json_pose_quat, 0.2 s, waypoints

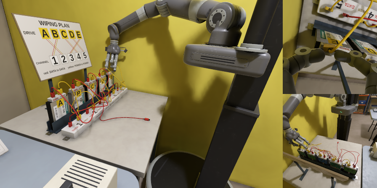R 758 -9 199, -6 12 -99, -57 81 13, 16, tips 0 -21 159, 30 95 176, 0 18 161, -30 95 176. Base. Camera -53 755 454, 52 -76 -39, -80 -59 8
{"arm": {"position": [0.758, -0.009, 0.199], "rotation": [0.011, 0.301, -0.951, -0.065], "gripper": 0.016, "thumb": [0.000, -0.021, 0.159], "index": [0.030, 0.095, 0.176], "middle": [0.000, 0.018, 0.161], "ring": [-0.030, 0.095, 0.176]}, "base": [0.000, 0.000, 0.000]}

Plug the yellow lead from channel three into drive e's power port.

{"arm": {"position": [0.760, -0.008, 0.220], "rotation": [0.019, 0.276, -0.960, -0.052], "gripper": 0.002, "thumb": [0.000, -0.008, 0.151], "middle": [0.000, -0.001, 0.149], "ring": [-0.030, 0.096, 0.175]}}
